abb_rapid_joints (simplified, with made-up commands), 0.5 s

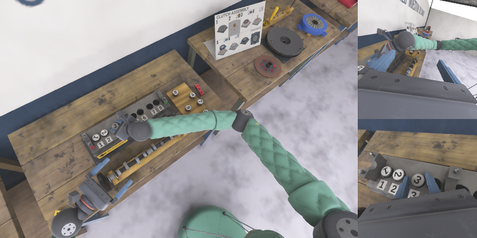R joints 62 21 -69 98 -149 65 45, 889 117 121, 68 36 -64, 46 -89 0, 41. L joints 23 57 -21 124 124 -41 130, 653 198 275, 24 -97 -7, -97 -25 3, 110. Torso joints 576. Base. Camera 481 118 983, 28 -30 -91, -59 -80 8
T_ROB_R: MoveAbsJ [61.8,21.1,-68.7,97.9,-149.4,64.9,45.4], v10, fine, tool0;
T_ROB_R: g_MoveTo 40.9;
T_ROB_L: MoveAbsJ [23.0,56.9,-20.7,124.0,123.6,-41.2,129.6], v10, fine, tool0;
T_ROB_L: g_MoveTo 110.0;
Set_torso [576.0];
Set_base [0.0,0.0,0.0];

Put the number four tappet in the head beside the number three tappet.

T_ROB_R: MoveAbsJ [62.6,21.4,-68.1,98.6,-148.2,65.9,45.0], v10, fine, tool0;
